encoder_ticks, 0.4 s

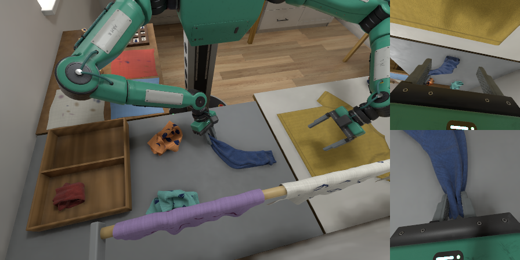R joints 79 40 -121 124 -155 54 -102, 474 -100 16, 44 28 -85, 55 -84 1, 25. L joints 77 59 -93 90 -62 60 -71, 607 285 119, 0 -59 -81, 100 1 -1, 93. Torso joints 652. Base. Camera 826 -283 719, -50 15 -85, 24 97 3
2944,2498,676,3454,282,2659,889,25,2928,2715,988,3070,1348,2730,1240,93,652,0,0,2048

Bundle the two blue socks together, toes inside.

2944,2497,676,3452,284,2656,889,22,2928,2714,988,3069,1349,2731,1240,93,652,0,0,2048
